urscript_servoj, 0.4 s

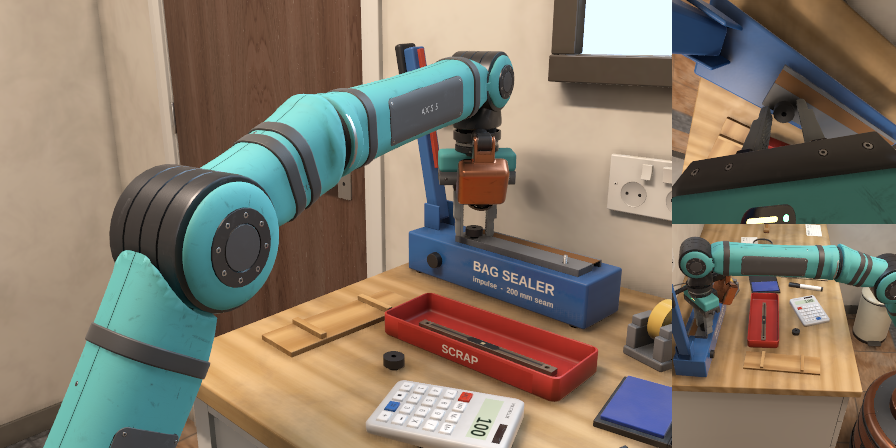R joints -29 29 56 0 94 147, 830 419 97, 0 0 -100, 88 -47 0, 35. Base. Camera 246 -423 417, 37 88 -29, 92 -39 -4
servoj([-0.4984, 0.5072, 0.9846, 0.0031, 1.6463, 2.5619])
rq_move(174)
set_base([0.000, 0.000, 0.0000])

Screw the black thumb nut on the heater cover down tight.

servoj([-0.4994, 0.5058, 0.9878, -0.0018, 1.6439, 1.4896])
set_base([0.000, 0.000, -0.0001])
